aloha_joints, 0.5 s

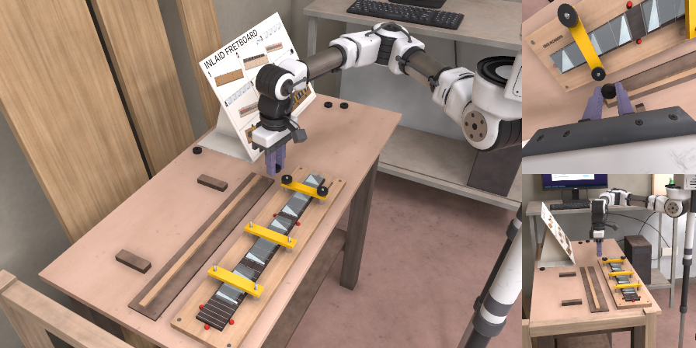R joints 36 93 -86 115 -85 92 -96, 655 160 89, 0 -1 -100, 10 99 -1, 23. Torso joints 614. Base. Camera 175 887 753, 46 -64 -62, -82 -57 -2
[0.633, 1.630, -1.507, 2.004, -1.490, 1.610, -1.667, 0.21, 0.614, 0.000, 0.000, 0.000]

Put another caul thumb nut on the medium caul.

[0.302, 1.622, -1.511, 1.888, -1.508, 1.613, -2.578, 0.00, 0.614, 0.000, 0.000, 0.000]
